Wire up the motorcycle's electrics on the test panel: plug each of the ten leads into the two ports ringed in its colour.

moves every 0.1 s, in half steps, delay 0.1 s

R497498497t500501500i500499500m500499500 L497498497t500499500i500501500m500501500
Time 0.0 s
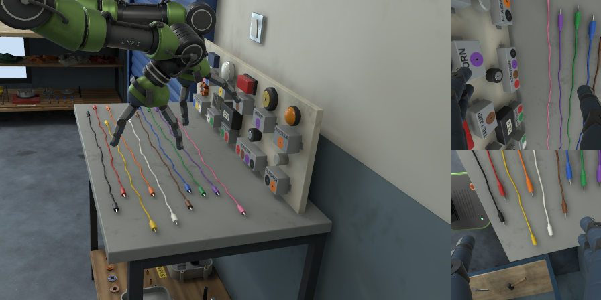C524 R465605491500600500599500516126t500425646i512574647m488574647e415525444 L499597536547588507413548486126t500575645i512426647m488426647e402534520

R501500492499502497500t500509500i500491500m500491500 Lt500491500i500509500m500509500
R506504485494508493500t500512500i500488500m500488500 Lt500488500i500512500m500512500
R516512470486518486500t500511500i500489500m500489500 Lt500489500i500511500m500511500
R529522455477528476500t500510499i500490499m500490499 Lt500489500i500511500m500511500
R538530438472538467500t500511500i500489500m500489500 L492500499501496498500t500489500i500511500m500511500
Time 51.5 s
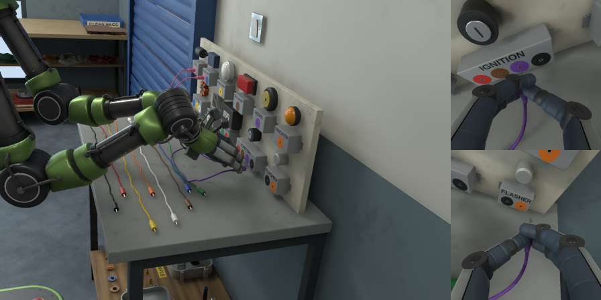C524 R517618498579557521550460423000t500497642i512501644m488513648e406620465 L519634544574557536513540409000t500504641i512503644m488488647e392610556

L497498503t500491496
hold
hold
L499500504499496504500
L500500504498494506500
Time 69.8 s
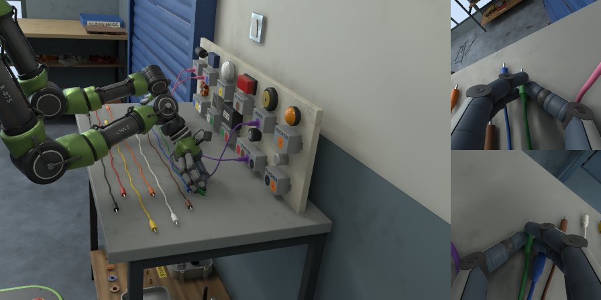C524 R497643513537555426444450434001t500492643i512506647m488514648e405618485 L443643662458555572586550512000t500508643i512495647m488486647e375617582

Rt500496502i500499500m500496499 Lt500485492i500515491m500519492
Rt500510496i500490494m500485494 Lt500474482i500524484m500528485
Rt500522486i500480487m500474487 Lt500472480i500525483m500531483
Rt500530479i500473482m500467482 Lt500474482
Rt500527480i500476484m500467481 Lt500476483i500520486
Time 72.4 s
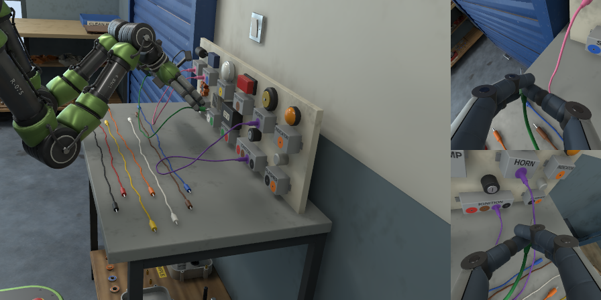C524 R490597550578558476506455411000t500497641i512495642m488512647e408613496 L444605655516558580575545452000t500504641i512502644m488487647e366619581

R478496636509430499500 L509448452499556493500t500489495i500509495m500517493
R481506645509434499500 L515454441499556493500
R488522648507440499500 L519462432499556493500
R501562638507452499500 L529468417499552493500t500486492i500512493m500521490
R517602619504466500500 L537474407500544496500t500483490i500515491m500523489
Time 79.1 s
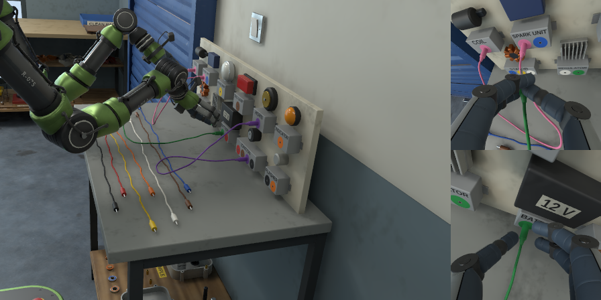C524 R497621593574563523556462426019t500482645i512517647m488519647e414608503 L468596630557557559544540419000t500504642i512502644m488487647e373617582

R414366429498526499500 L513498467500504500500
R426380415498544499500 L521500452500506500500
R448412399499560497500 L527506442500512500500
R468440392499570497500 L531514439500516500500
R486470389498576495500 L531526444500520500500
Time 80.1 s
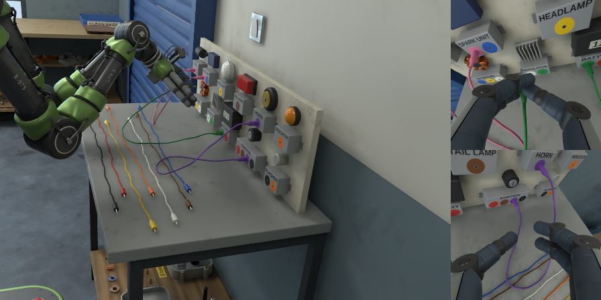C524 R485600554568561459483459410020t500481645i512518647m488518646e407610503 L479606614569557545524540412000t500504642i512502644m488487647e372618578

R517518399498578495500 L523570501500522500500
R517528397498576495500 L522572504500518500500
R518546395498576495500 L523574507500514500500
R517566397498574495500 L523574507
R516596407497566497500 L525572508
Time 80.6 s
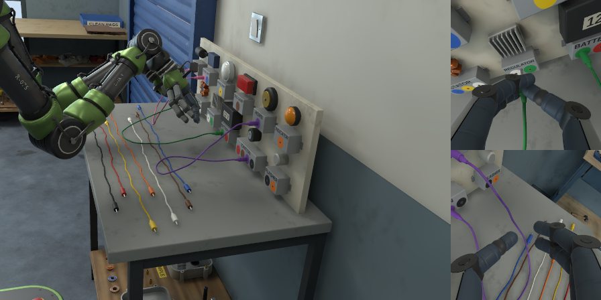C524 R488607533540558429438460432020t500481645i512518647m488518646e410610501 L484621615574557536514540409000t500504642i512502644m488487647e369619578

R513620419497554497500 L525568508
R508628436499534497500 L527558509
R505620455501518498500 L525546508
R501594470 L521530506
R499564480 L517516505
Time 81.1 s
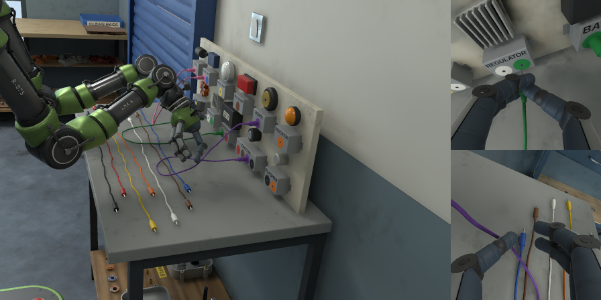C524 R489628522522557421423460450020t500481645i512518647m488518646e409613495 L489632617574557536513540409000t500504642i512502644m488487647e370619578

R498536488500500500500
hold
R499506497
hold
hold
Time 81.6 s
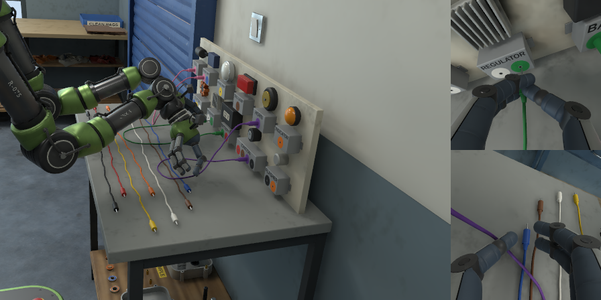C524 R489635520522557421423460450020t500481645i512518647m488518646e408615492 L491634617574557536513540409000t500504642i512502644m488487647e371618579

hold
L500500500499496502500
L502500501498492506500
L504498500496490509500
L505496498496490509500
L507496499497492507500
L510498502
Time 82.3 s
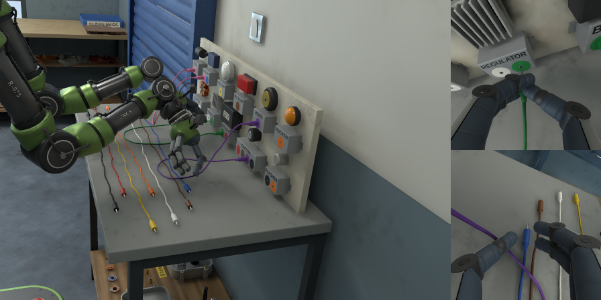C524 R490635520522557421423460450020t500481645i512518647m488518646e408615492 L492634618570560538516539409000t500504642i512502644m488487647e374618579

L509498504
L509498504
hold
hold
L501498498
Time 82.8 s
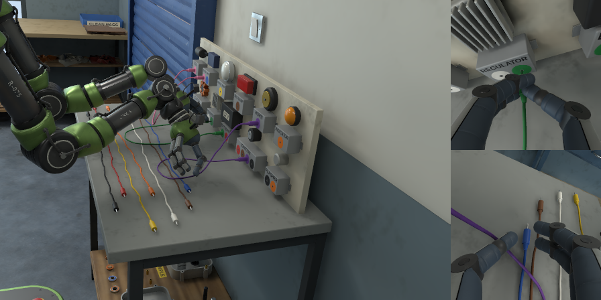C524 R489635520522557421423460450020t500481645i512518647m488518646e408615492 L493634618568562539517539409000t500504642i512502644m488487647e376617580

hold
hold
L504498500t500489494i500509494m500518492
L507498503t500485492i500512493m500521491
L511498504t500482490i500515491m500524489
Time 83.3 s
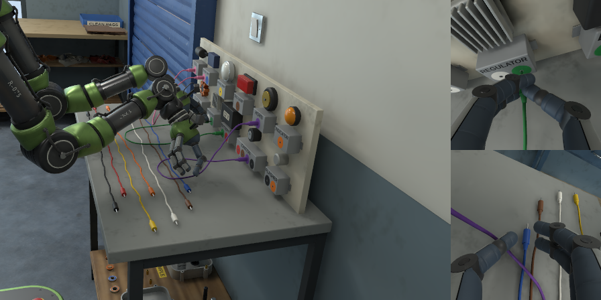C524 R489635520522557421423460450020t500481645i512518647m488518646e408615492 L494634618568562539517539409000t500503641i512503644m488487647e376616580

L513498505t500479487i500517489m500527487
L517498507t500476484i500519487m500529484
L517498507t500474481i500521485m500532482
L518498509
L518498509m500531483
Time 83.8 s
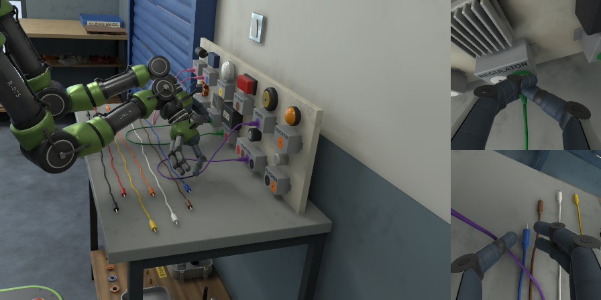C524 R489634520522557421423460450020t500481645i512518647m488518646e408615492 L495634619568562539517539409000t500503641i512505643m488488647e378616580

L516498509
Li500519487m500530484
hold
hold
L502496501
L494496498
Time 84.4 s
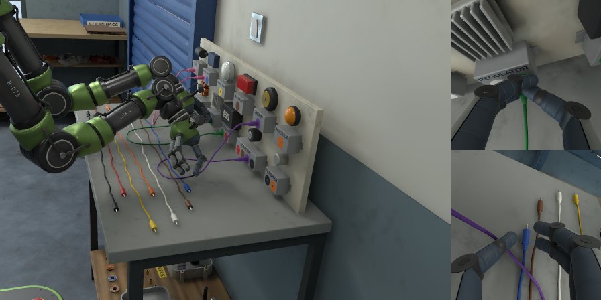C524 R489635520522557421423460450020t500481645i512518647m488518646e408615492 L497634619568562539517539409000t500503641i512506643m488488646e379615581

L493496495
L493496495
L499496497
L503496499t500478485i500515490m500527487
L504496500t500479487i500513491m500525488
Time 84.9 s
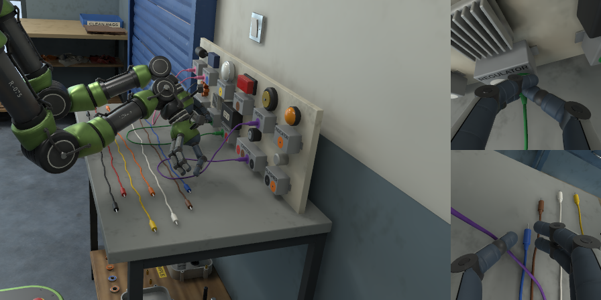C524 R490635520522557421423460450020t500481645i512518647m488518646e408615492 L496634619568562539517539409000t500503641i512506643m488488647e379615581

Lt500476484i500516489m500528486
Lt500473481i500519487m500530484
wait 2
Lt500486492i500510494m500516493
L500494500t500501500i500499500m500501500
L491486496t500502500i500499500m500499500
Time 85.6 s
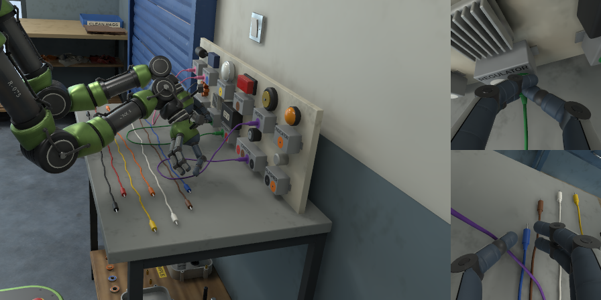C524 R489635520522557421423460450020t500481645i512518647m488518646e408615492 L496634619568562539517539409000t500504641i512505643m488487647e379615581

L478470491t500503500i500498499m500497500
L451442483t500504500i500498499m500496500
L428410476t500510502i500488501m500493500
L410380473500496500500t500510504i500483502m500496500
L400364475500490500500t500511504i500482503m500499500
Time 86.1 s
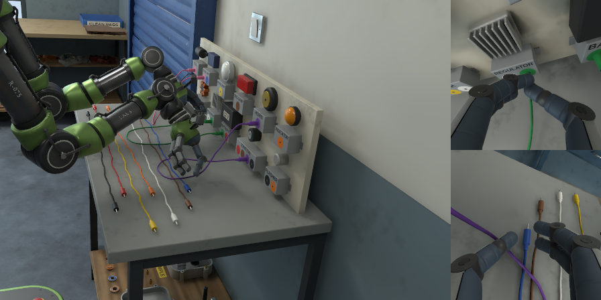C524 R490635520522557421423460450020t500481645i512518647m488518646e408615492 L489624617568562539517539409002t500509641i512498644m488482647e376617580

L396366491500476500500t500506503
L395380510503458499500t500504501i500494501
L400410533503442499500i500497501
L408438552503432499500
L420466565503428499500
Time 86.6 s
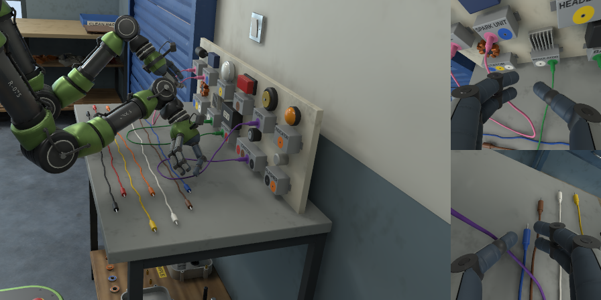C524 R489635520522557421423460450020t500481645i512518647m488518646e408615492 L467600620555561557542539418019t500518645i512483646m488482647e372618578

L430486573503426499500t500501501
L439500577504424500500
L444508577504424500500
L445512577504424500500
L447514578504424500500
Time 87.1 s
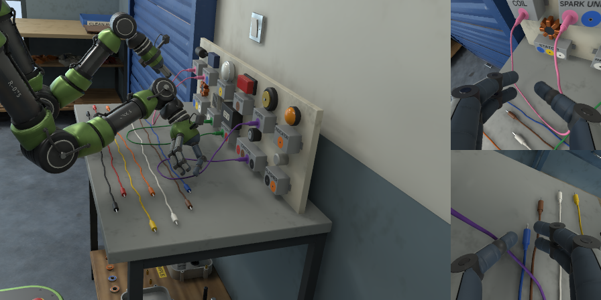C524 R490635520522557421423460450020t500481645i512518647m488518646e408615492 L455599634523560577574540446020t500519646i512482647m488482647e371619577

L447520580505424498500
L448528581505426498500
L448548581505426498500
L449568579503430499500
L452598571503438499500
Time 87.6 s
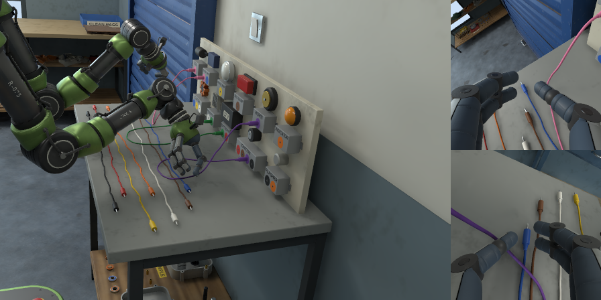C524 R490635520522557421423460450020t500481645i512518647m488518646e408615492 L444606651482558579591540491020t500519646i512482647m488482647e374617579

L458620561503448499500
L467626545503466499500
L477616532
L484590517
L490564509500498500500
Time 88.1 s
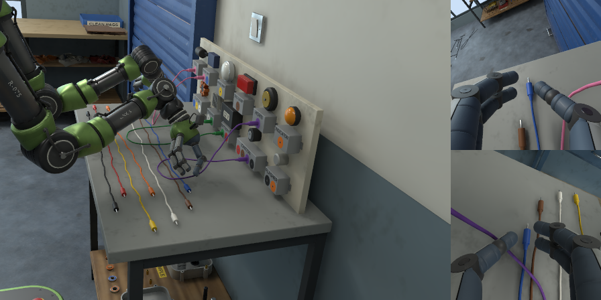C524 R489635520522557421423460450020t500481645i512518647m488518646e408615492 L436630662460557572590540518020t500519646i512482647m488482647e370618580

L494534504
L496516500
hold
hold
hold
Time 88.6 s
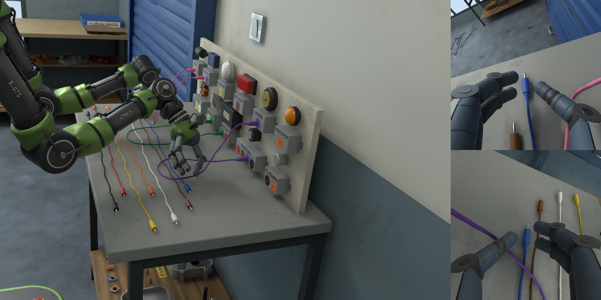C524 R489635520522557421423460450020t500481645i512518647m488518646e408615492 L436635663460557571590540519020t500519646i512482647m488482647e369619580

hold
R496506488500496500500 L491504505500504500500
R496514477500492500500 L484512513502508501500
R495526474500492500500 L481526516502508501500
R496534477503492499500 L483534510503508499500
R495534485 L490534504
